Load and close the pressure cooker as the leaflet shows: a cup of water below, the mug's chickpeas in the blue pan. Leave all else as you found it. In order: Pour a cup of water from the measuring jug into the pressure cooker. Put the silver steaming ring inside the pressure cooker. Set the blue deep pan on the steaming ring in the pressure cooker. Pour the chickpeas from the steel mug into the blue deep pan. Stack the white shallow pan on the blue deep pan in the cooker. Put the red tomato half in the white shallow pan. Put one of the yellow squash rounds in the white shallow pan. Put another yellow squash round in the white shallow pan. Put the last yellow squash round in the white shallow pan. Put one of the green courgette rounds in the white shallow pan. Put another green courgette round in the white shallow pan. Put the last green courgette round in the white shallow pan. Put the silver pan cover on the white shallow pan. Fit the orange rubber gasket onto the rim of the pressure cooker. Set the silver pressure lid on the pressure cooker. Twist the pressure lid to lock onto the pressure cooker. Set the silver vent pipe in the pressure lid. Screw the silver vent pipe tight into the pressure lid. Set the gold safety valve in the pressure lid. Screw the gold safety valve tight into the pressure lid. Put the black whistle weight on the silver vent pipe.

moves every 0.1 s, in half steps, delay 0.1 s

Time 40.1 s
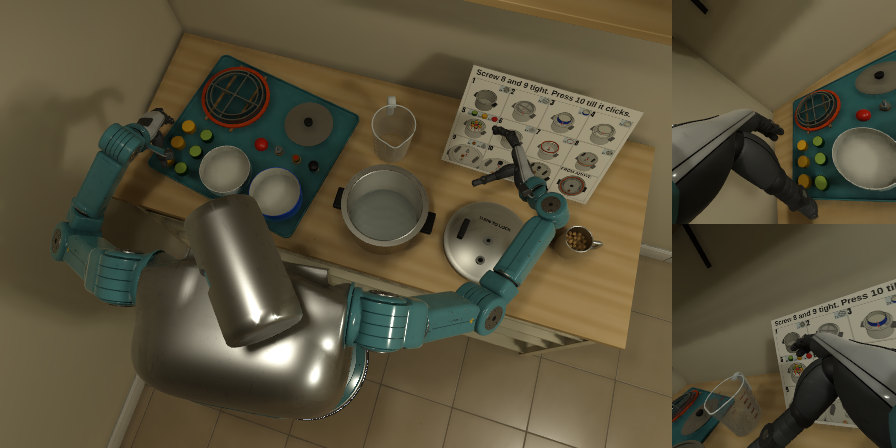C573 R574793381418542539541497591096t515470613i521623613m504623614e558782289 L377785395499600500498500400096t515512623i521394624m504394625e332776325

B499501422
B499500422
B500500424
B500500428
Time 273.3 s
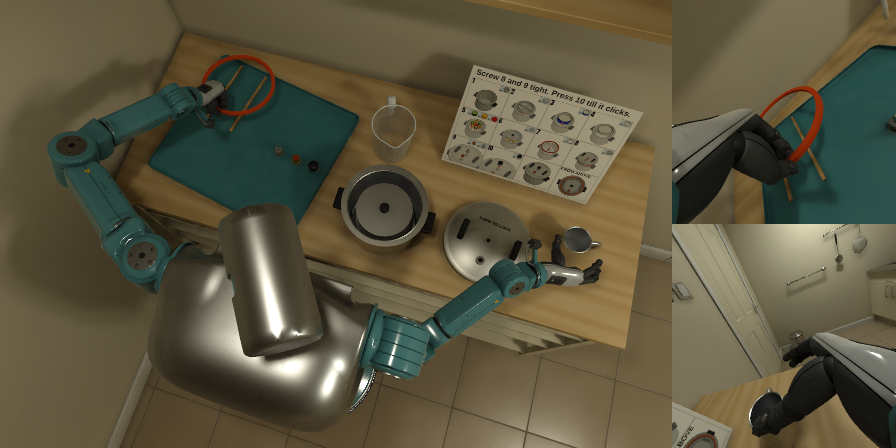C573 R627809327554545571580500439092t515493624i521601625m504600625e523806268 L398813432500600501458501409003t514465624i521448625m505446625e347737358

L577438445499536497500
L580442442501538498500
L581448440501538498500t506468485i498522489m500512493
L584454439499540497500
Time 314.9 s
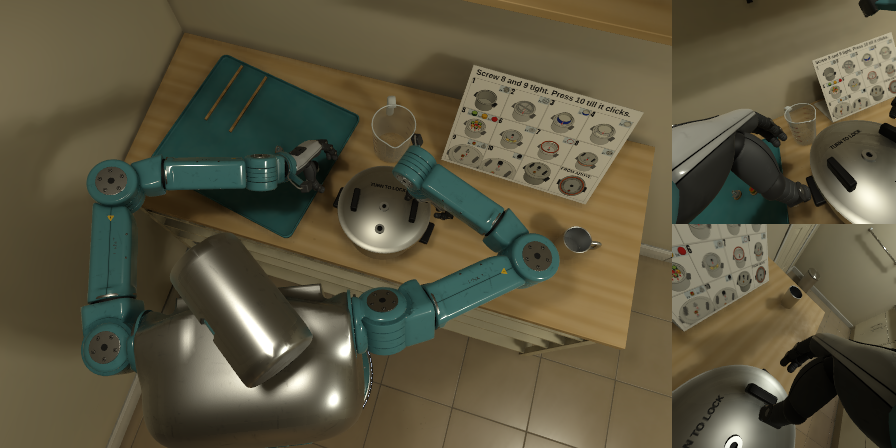C573 R533789351472595511590530468066t515506624i521588625m504588625e574742305 L475782370541591488471500404073t515497624i521409625m504409625e377727338

B500500488
B500500475
B500500462
B500499451
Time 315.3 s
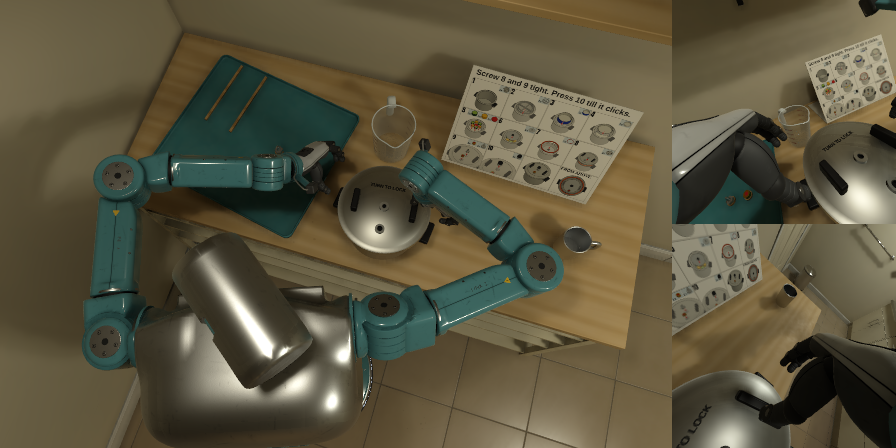C573 R537789347473595512588530463066t515506624i521588625m504588625e576742300 L480782368540591486466500406073t515497624i521409625m504409625e380727341

L500500500 B499499441
B499500434
B499500429
B500500426
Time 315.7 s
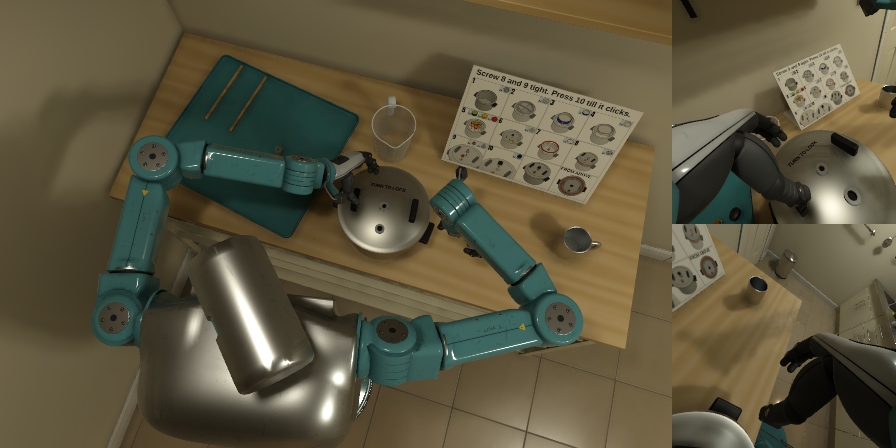C573 R552789328475595517580530448066t515506624i521588625m504588625e581742277 L500783360536591479449500414073t515497624i521409625m504409625e395727351

B500499425
B500499427
B499499432
B499500439
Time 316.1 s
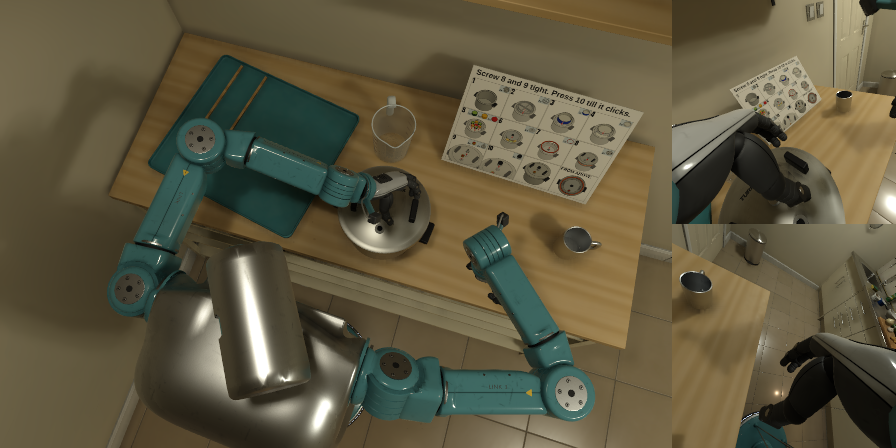C573 R565789302480595522566530431066t515506624i521588625m504588625e582742246 L522783345531591471431500428073t515497624i521409625m504409625e417727360

B499500448
B500500458
B500500470
B500500482
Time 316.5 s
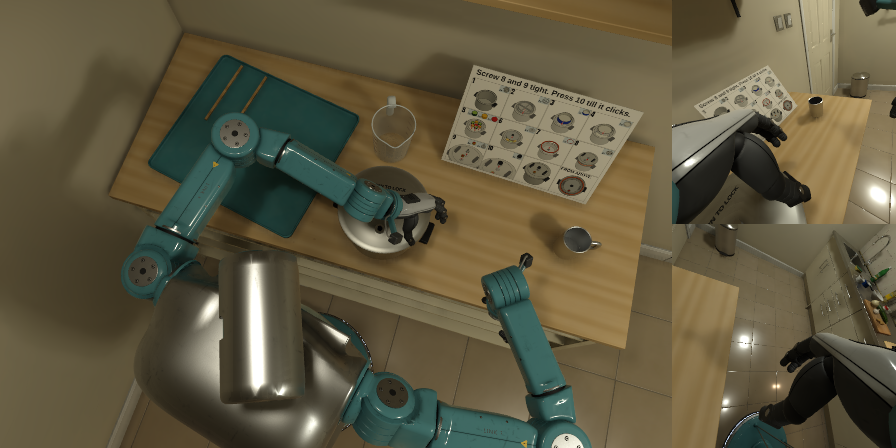C573 R571789283483595525554530422066t515507624i521588625m504588625e577742221 L534783332526591467421500439073t515497624i521409625m504409625e436727364

hold
hold
hold
hold
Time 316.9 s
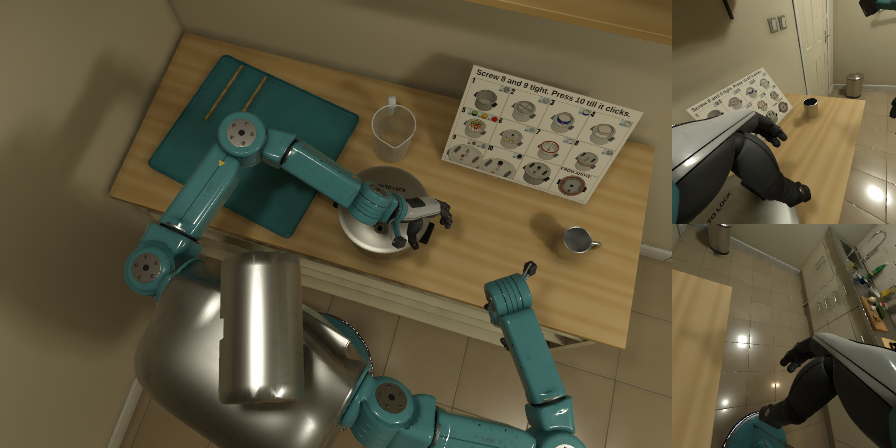C573 R571789282484595525553530421066t515507624i521588625m504588625e576742220 L535782331525591466420500440073t515497624i521409625m504409625e437727364

hold
hold
Lt500501501i500499501
Lt500505501i501494501m500496500
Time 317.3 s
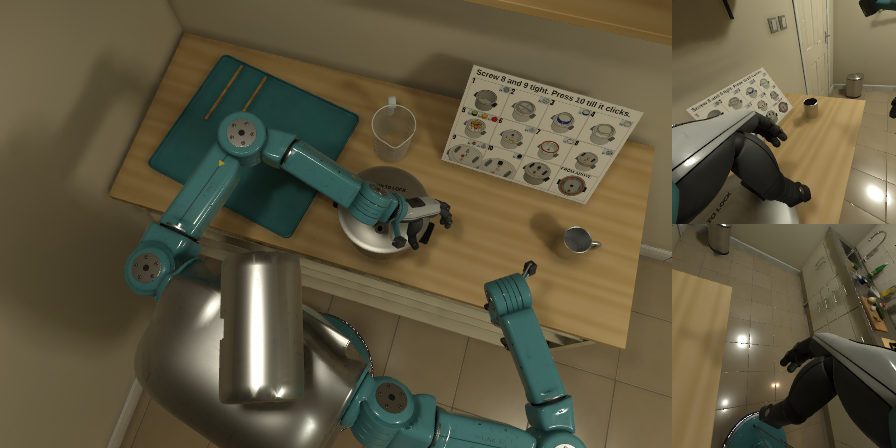C573 R571789282484595525553530421066t515507624i521588625m504588625e576742220 L535782331525591466420500440074t515497624i521409625m504409625e437727364

Lt500510500i502491500m501491500
Lt500512498i502490499m502487500
Lt500510498i502491498m502488500
Li501494499
